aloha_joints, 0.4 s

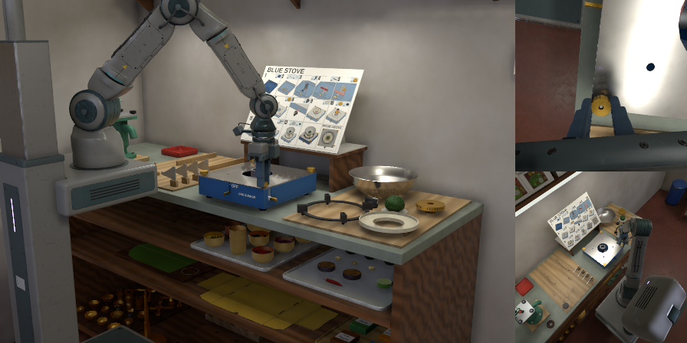R joints 60 37 14 111 -16 34 -139, 373 -356 91, -1 0 -100, 97 24 0, 24. Torso joints 517. Base. Camera -855 -1404 508, 73 64 -23, 66 -75 0
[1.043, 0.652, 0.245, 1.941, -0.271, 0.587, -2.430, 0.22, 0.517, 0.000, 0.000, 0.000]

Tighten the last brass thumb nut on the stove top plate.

[1.032, 0.652, 0.230, 1.938, -0.248, 0.591, -2.381, 0.00, 0.517, 0.000, 0.000, 0.000]
